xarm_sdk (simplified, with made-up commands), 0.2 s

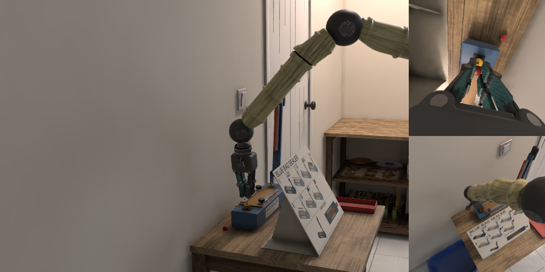R 806 -585 136, -11 -10 -99, 68 -73 -1, 14. Base. Camera 1432 1053 691, -27 -94 -19, -96 28 -3
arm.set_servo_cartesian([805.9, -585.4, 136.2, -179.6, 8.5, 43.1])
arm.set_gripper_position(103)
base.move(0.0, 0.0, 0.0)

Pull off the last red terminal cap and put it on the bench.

arm.set_servo_cartesian([840.3, -549.6, 114.5, -179.7, 8.1, 42.6])
arm.set_gripper_position(65)
